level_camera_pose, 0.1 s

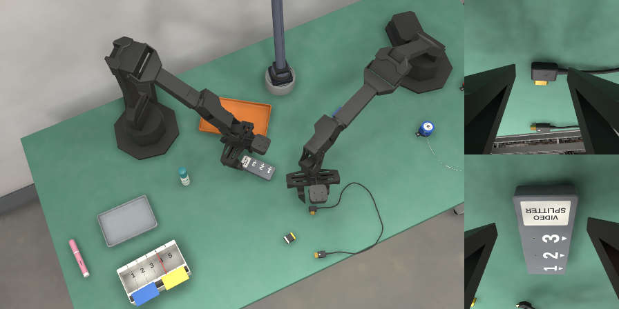R -24 1479 640, 26 95 -17, 44 4 90, 66. L 171 1485 507, 4 92 -40, 100 -1 7, 38. Camera 1517, -4 91 41, 100 5 0
R494870410526595483544504590066 L543871377504592460600499507038

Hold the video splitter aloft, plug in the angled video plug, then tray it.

R494872410527595483545503589066 L543873376503592460600500507038
